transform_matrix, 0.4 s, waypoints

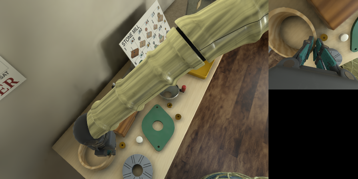R 744 165 68, 0 -1 -100, -81 -58 0, 11. Camera 526 183 675, 41 -41 -82, -80 -58 -12
matrix: 0.582 -0.813 0.001 0.744 -0.813 -0.582 -0.008 0.165 0.007 0.004 -1.000 0.068; gripper: 0.011

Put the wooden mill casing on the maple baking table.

matrix: 0.577 -0.816 -0.002 0.745 -0.816 -0.577 0.001 0.164 -0.002 0.001 -1.000 0.068; gripper: 0.024
